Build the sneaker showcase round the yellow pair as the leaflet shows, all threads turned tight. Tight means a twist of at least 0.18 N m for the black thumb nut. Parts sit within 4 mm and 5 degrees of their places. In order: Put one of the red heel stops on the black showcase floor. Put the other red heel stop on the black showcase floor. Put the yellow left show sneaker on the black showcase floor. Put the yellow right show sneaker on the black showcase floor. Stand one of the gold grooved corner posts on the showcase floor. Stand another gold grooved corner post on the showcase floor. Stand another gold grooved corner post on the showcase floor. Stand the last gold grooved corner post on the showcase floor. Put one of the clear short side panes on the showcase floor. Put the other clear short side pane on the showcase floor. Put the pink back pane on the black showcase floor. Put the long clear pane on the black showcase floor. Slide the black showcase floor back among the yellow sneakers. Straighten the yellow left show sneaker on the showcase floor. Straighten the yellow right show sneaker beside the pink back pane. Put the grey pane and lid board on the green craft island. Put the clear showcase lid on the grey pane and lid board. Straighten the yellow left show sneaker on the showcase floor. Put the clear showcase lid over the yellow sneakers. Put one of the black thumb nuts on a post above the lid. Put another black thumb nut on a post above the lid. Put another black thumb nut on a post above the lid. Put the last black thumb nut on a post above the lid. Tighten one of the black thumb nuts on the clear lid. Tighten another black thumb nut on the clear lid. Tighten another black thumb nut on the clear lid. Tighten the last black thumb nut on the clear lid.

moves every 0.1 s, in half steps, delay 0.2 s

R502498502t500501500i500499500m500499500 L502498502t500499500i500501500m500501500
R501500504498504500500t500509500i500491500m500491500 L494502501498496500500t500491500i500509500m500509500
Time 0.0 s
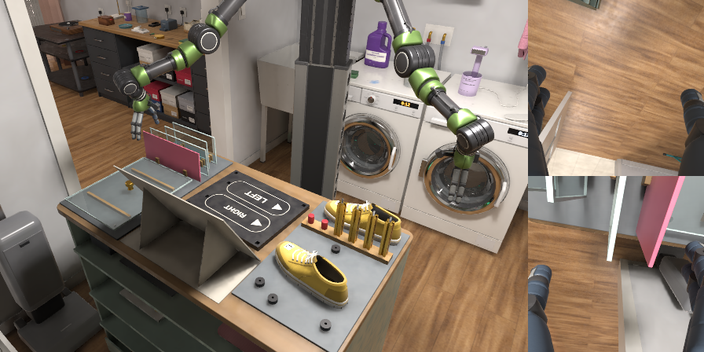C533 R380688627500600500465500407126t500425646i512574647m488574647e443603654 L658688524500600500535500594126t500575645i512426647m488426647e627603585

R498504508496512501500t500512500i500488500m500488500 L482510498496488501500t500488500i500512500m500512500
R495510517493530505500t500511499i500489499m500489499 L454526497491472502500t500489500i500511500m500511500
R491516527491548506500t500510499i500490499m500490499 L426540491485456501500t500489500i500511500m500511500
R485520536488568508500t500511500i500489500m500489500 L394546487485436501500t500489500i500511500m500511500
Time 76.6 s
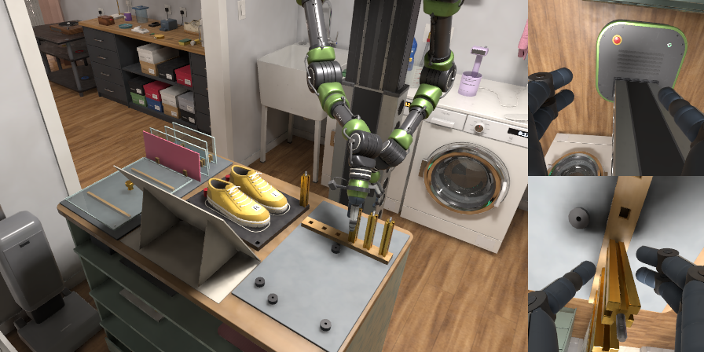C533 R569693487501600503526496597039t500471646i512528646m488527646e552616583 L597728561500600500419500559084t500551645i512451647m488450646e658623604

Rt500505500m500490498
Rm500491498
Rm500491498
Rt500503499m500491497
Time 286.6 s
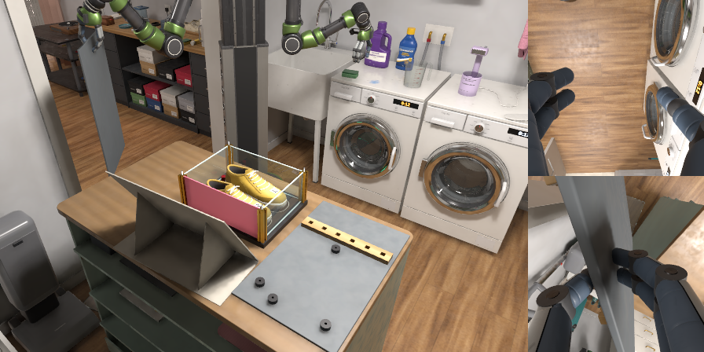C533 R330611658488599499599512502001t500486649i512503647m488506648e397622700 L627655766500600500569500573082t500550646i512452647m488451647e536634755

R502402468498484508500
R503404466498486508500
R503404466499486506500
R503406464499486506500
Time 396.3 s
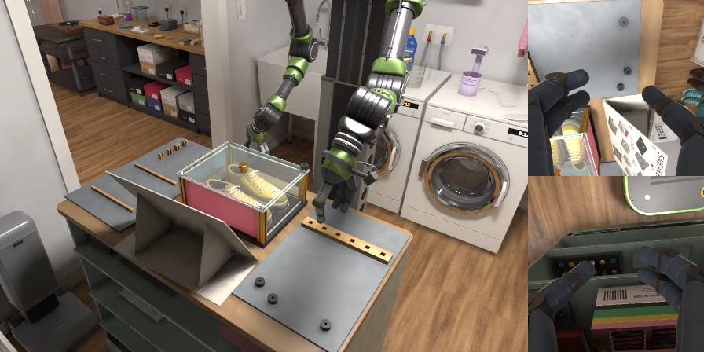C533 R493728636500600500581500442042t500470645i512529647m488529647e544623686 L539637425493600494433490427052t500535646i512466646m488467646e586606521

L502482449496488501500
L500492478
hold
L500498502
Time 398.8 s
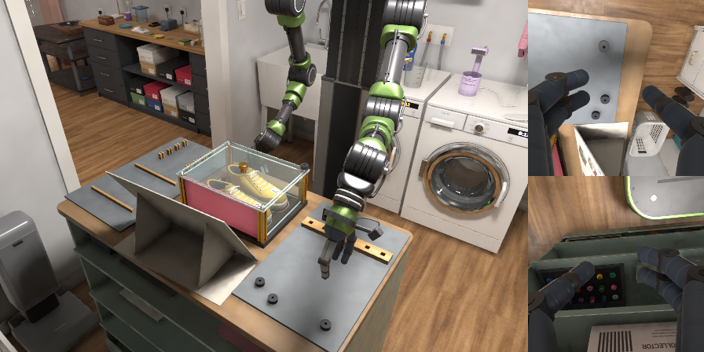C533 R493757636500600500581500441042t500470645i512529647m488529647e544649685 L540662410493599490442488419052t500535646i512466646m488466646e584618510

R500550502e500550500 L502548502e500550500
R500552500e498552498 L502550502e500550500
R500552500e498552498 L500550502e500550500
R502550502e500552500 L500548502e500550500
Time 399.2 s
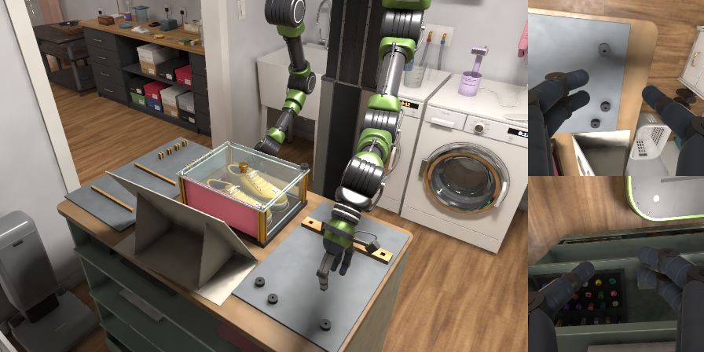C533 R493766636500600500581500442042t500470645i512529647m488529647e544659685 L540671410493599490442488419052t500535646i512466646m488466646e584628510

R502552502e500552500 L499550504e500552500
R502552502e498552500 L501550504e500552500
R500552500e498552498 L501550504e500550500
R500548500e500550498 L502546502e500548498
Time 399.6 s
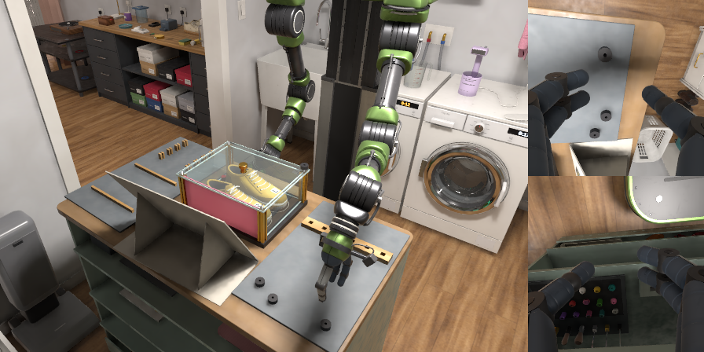C533 R493775636500600500581500441042t500470645i512529647m488529647e544668686 L540680410493599490442488419052t500535646i512466646m488466646e584637510

R500548502e500550498 L500546502e500548498
R500548502e500550500 L500546502e500548498
R500550502e500550500 L500548502e500548498
R500550500e500550500 L502548502e500548498
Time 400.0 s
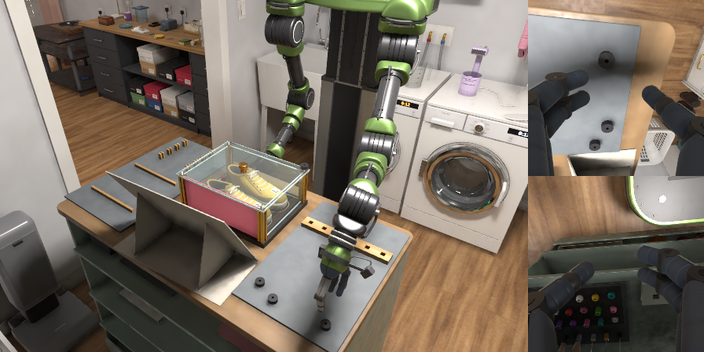C533 R493784636500600500581500442042t500470645i512529647m488529647e544677685 L540689410493599490442488419052t500535646i512466646m488466646e584646510

R500548500e500550500 L502546502e500548498
R500544500e502550502 L502542502e500548498
R502534502e503546505 L500534502e498544498
R502524502e503534505 L500522502e498532498
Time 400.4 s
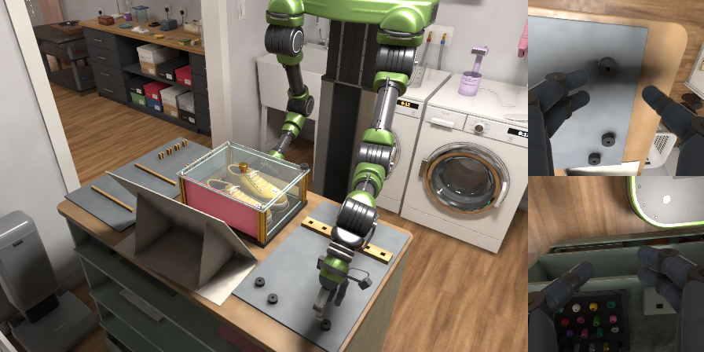C533 R493793636500600500581500442042t500470645i512529647m488529647e544686685 L540698410493599490442488419052t500535646i512466646m488466646e584655510

R502514502 L500512502
hold
hold
R500502502
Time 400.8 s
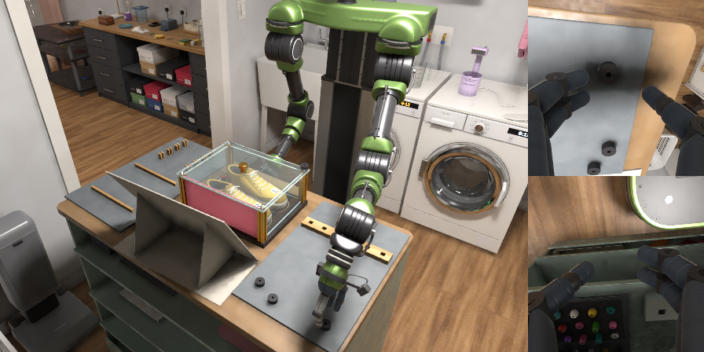C533 R493797636500600500581500442042t500470645i512529647m488529647e544692686 L540702410493599490442488419052t500535646i512466646m488466646e584661510

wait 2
L502500502
L501510504
L501524504
L501534504
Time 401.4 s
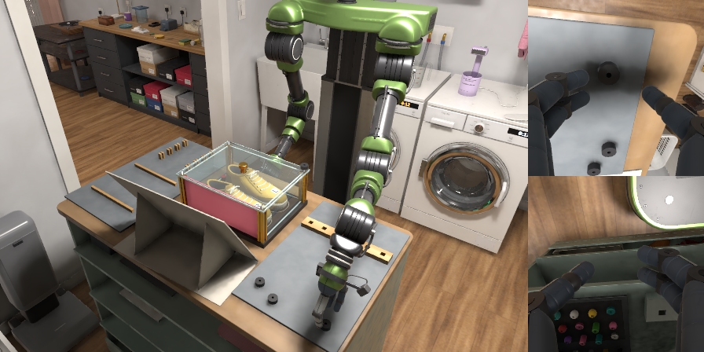C533 R493797636500600500581500442042t500470645i512529647m488529647e544692686 L540702410493599490442488419052t500535646i512466646m488466646e584661510

L502534502
L502524502
hold
hold
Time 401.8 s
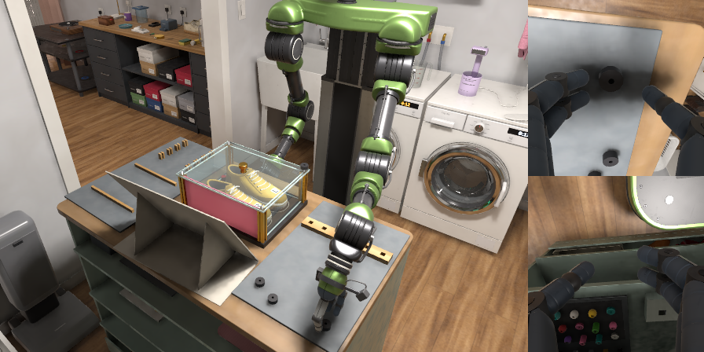C533 R493797636500600500581500442042t500470645i512529647m488529647e544692686 L540708410493599491442488419052t500535646i512466646m488466646e584663511

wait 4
L499496504
hold
hold
hold
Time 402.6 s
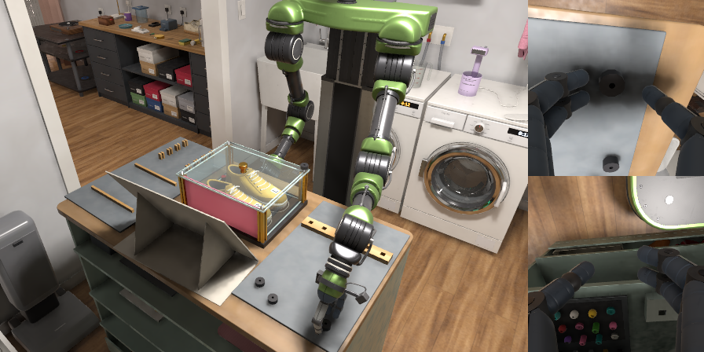C533 R493797636500600500581500442042t500470645i512529647m488529647e544692686 L540709410493599490442488419052t500535646i512466646m488466646e584663511

L502508500498502500500t500496500i500504501m500504500
L502516500t500488500i500511501m500512500
L504522501t500488500i500512500m500512500
L502520500t500487500i500513500m500512500
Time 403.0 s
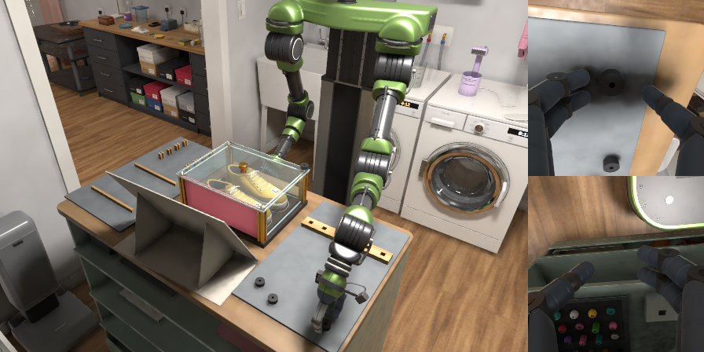C533 R493797636500600500581500442042t500470645i512529647m488529647e544692686 L540709410493599490442488420051t500534646i512466646m488467646e584663511

L502514502
Lt500496498i500503499m500503499
Lt500493497i500505498m500506498
Lt500489496i500507498m500508498
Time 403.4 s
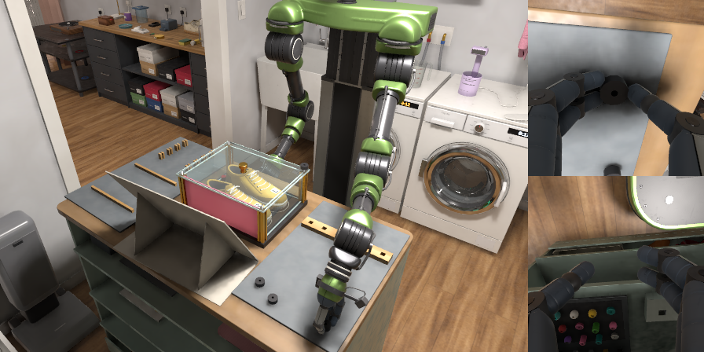C533 R493797636500600500581500442042t500470645i512529647m488529647e544692686 L540713410493599490441488420022t500519646i512481647m488480647e584663511

Lt500490497m500508498
Li500506498
Li500507498m500509498
L500498502
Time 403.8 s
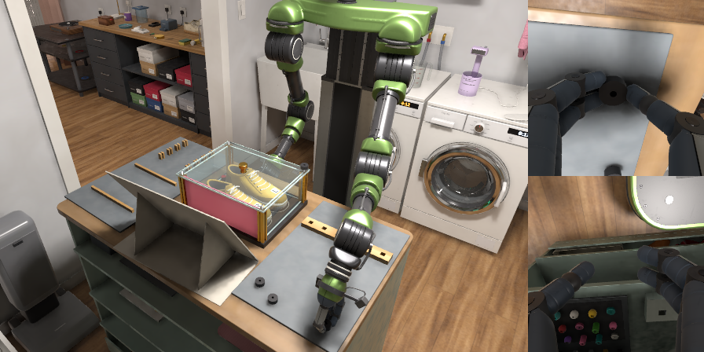C533 R493797636500600500581500442042t500470645i512529647m488529647e544692686 L540713410493599490441488420019t500517644i512482646m488481646e584663511

L500486502
L496470507500502502500
L483450533500512502500
L469440565500524500500
L452434597500536500500
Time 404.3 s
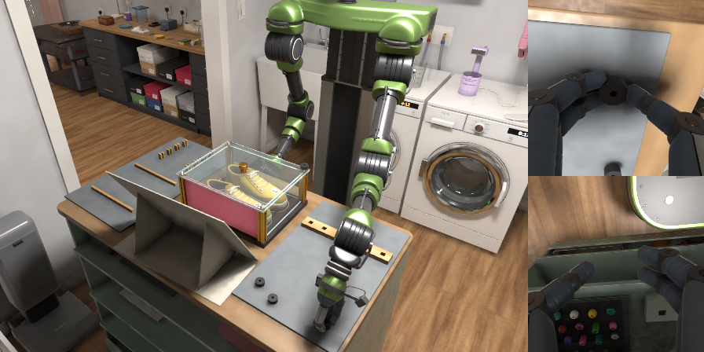C533 R493797636500600500581500442042t500470645i512529647m488529647e544692686 L540711410493599490441488420019t500517644i512482646m488481647e584664511

L442428615500542500500
L437426624500546500500
L436426626500548500500
L437428624502548500500
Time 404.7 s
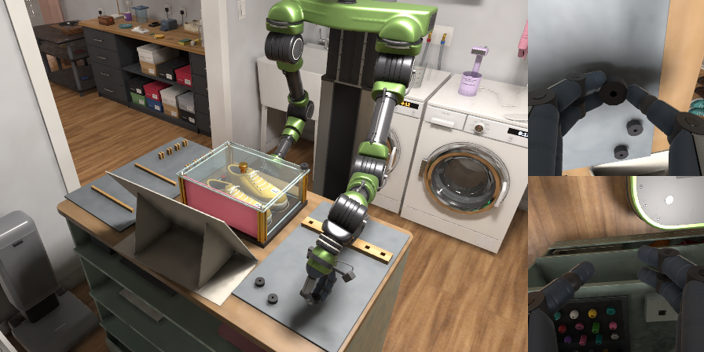C533 R493797636500600500581500442042t500470645i512529647m488529647e544692686 L533700424491599491428487432019t500517644i512482646m488481647e583671518

L436426626502550500500
L436426626502550500500
L436426626502548500500
L434426626502548500500
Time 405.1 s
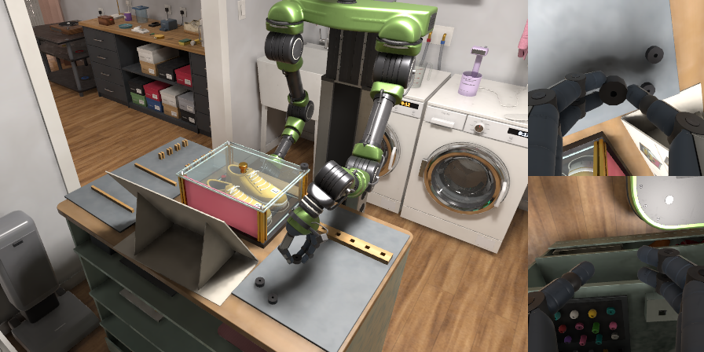C533 R493797636500600500581500442042t500470645i512529647m488529647e544692686 L521687446488599493411487456019t500517644i512482646m488481647e579676525

L435426624502548500500
L437428620502548500500
L442434615502544498500
L450450598502538498500t500493498m500510497
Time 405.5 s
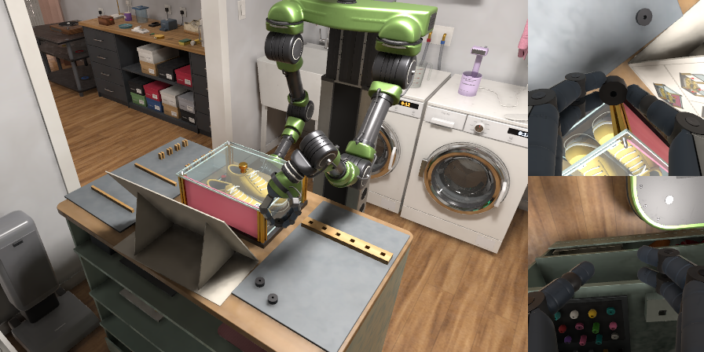C533 R493797636500600500581500442042t500470645i512529647m488529647e544692686 L510675468487599497402487484019t500517644i512482646m488481647e573676528

L460470578500530500500
L479504545
L494528519
L502530502
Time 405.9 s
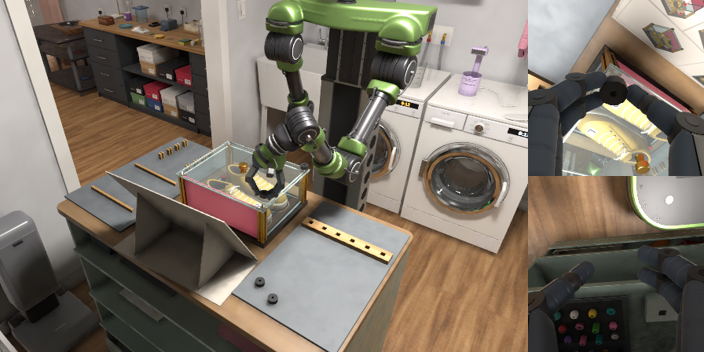C533 R493797636500600500581500442042t500470645i512529647m488529647e544692686 L501665486487599500401487508019t500518645i512483646m488482647e565673531

L502516498502500500500
hold
hold
hold
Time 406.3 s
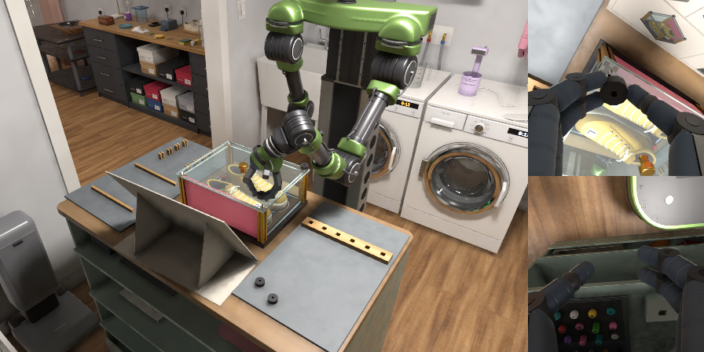C533 R493797636500600500581500442042t500470645i512529647m488529647e544692686 L500670488487599501401487511019t500518645i512483646m488482647e566675533

L504500501
L506502499
L504510499
L504518499
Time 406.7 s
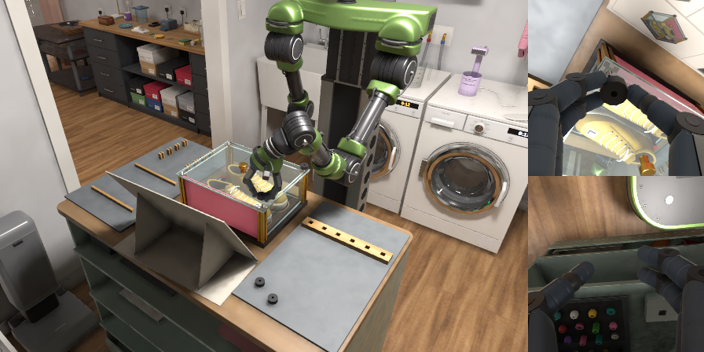C533 R493797636500600500581500442042t500470645i512529647m488529647e544692686 L500670488487599501401487511019t500518645i512483646m488482647e566675533

L502522500
L502520500
L502516502
L502512502
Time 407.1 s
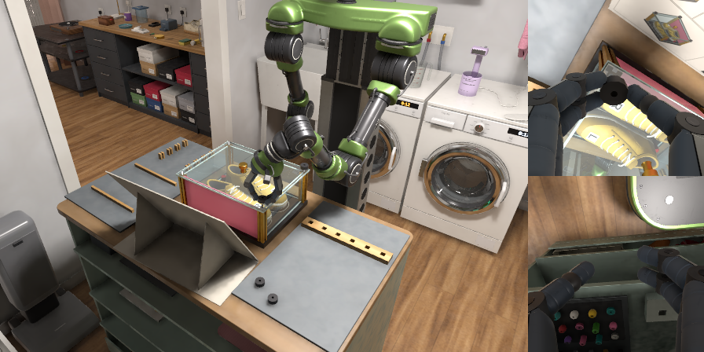C533 R493797636500600500581500442042t500470645i512529647m488529647e544692686 L500673488487599501401487511019t500518645i512483646m488482647e567677534

L502510502
hold
L502504500
hold
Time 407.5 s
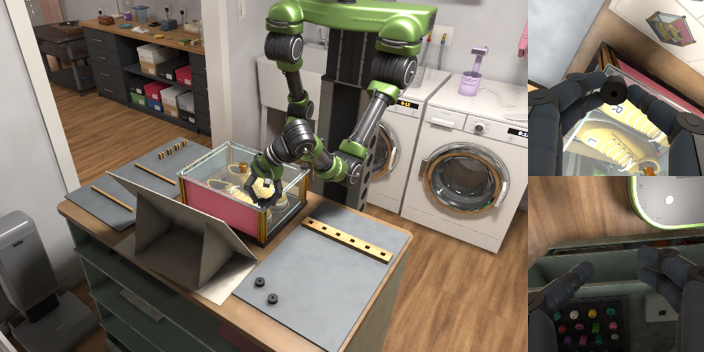C533 R493797636500600500581500442042t500470645i512529647m488529647e544692686 L500675488487599501401487510019t500518645i512483646m488482647e568678535

hold
L502498502
hold
Lt500494498i500504498m500507497
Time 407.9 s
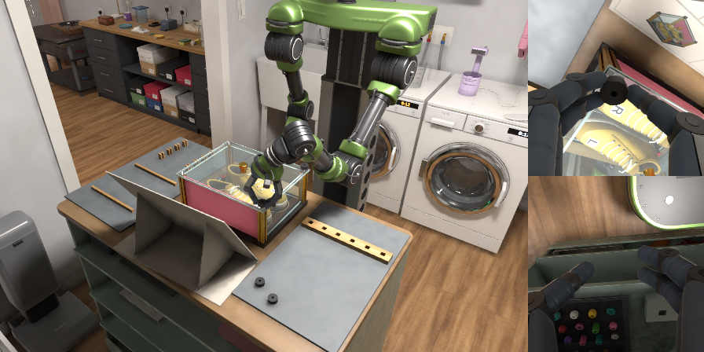C533 R493797636500600500581500442042t500470645i512529647m488529647e544692686 L500676488487599501401487510019t500518645i512483646m488482647e568678535

L502500502t500498499i500501499m500502499
L502502500t500501500i500499500m500499500
Lt500502500i500498500m500498500
Lt500503500i500497500m500497500
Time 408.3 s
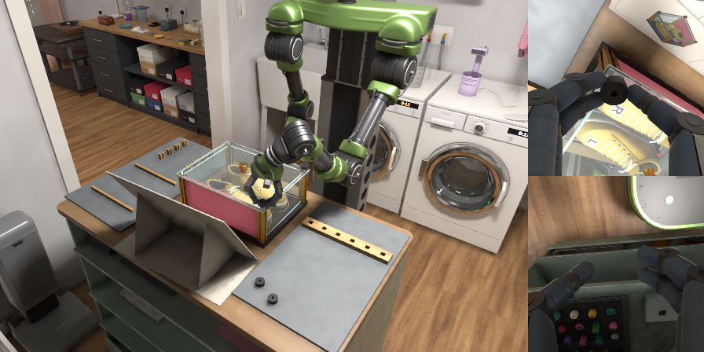C533 R493797636500600500581500442042t500470645i512529647m488529647e544692686 L500676488487599501401487511020t500519645i512482646m488481646e568678535

Lt500504500i500496500m500496500
L502496502t500512500i500488500m500489500
L501484504t500513500i500487500m500488500
L501470504
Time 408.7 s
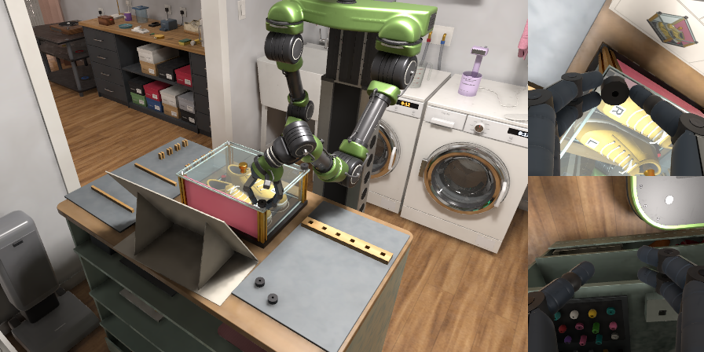C533 R493797636500600500581500442042t500470645i512529647m488529647e544692686 L500677488487599501401487510029t500523645i512478646m488477647e569679535

L502458492500496500500i500495500
L503456474500492498500
L509484445499482494500
L516520420500472492500
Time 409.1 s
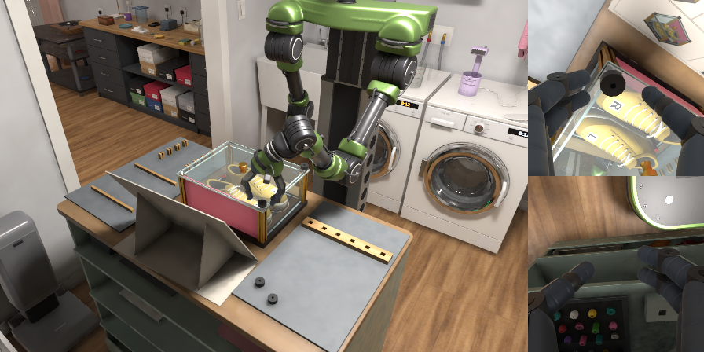C533 R493797636500600500581500442042t500470645i512529647m488529647e544692686 L500672487487599501401487509051t500535645i512467646m488467647e567677534

L524552401500462490500
L529568387500458492500
L529578383500456492500
L525584383500458492500
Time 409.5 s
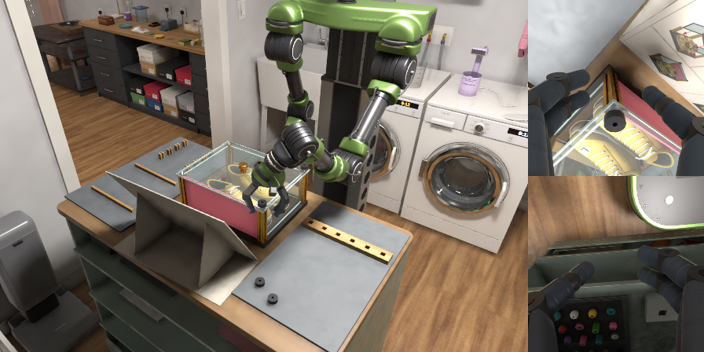C533 R493797636500600500581500442042t500470645i512529647m488529647e544692686 L503675473492600500401492492052t500535645i512467646m488466647e567673529

L503594394502462492500
L477602410502468490500
L456602434502476490500
L449590457500486490500
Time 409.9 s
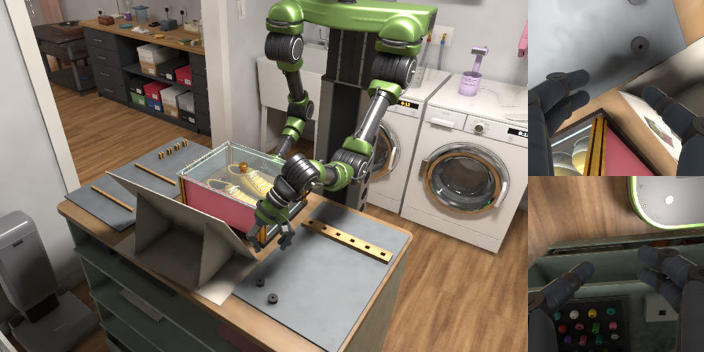C533 R493797636500600500581500442042t500470645i512529647m488529647e544692686 L505691453498600501405498467052t500535645i512467646m488466647e569670524

L465570483
L484548497
L499528504
hold
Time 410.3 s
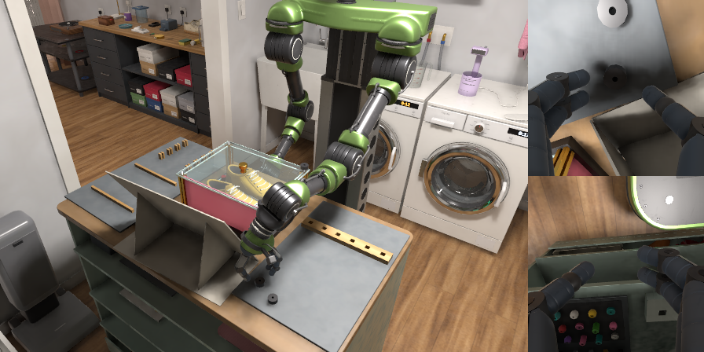C533 R493797636500600500581500442042t500470645i512529647m488529647e544692686 L498705445503600502409504460052t500535645i512467646m488466647e564661520

hold
hold
hold
L502508500500498500500t500492500i500508500m500508500
L504518499t500488500i500511500m500512500
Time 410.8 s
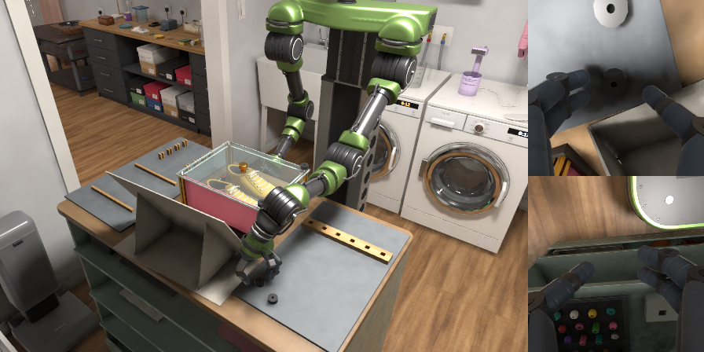C533 R493797636500600500581500442042t500470645i512529647m488529647e544692686 L498709445503600501409503460052t500535645i512467646m488466647e564662521

L504524499t500488500i500511500m500512500
L504522501t500488500i500511500m500512500
L502514502t500498500i500501500m500501500
Lt500496499i500503500m500504499
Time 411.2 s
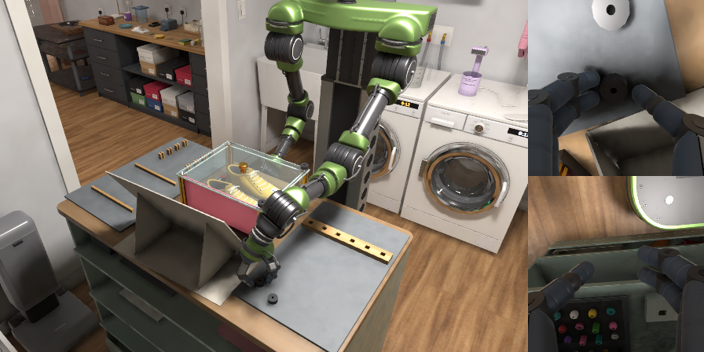C533 R493797636500600500581500442042t500470645i512529647m488529647e544692686 L498712445503600501409503459029t500523645i512477646m488478647e564662521

Lt500493498i500505499m500506498
Lt500490497i500509498m500510498
Lm500508498
Lt500491497
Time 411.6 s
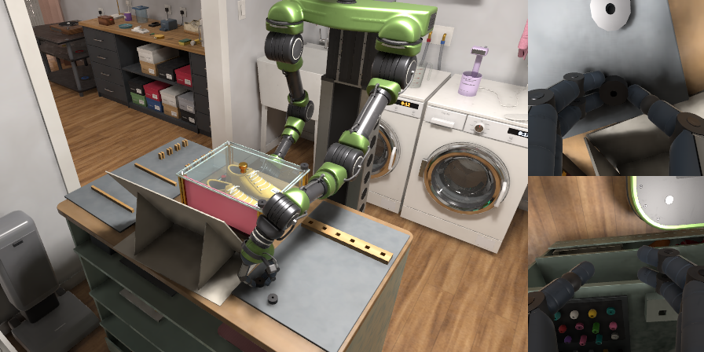C533 R493797636500600500581500442042t500470645i512529647m488529647e544692686 L498713445503600501409503459019t500518644i512481646m488482646e564662521

Li500507498
L502498500
L502486500
L506470501
L522444511500502502500
L542420525502504502500
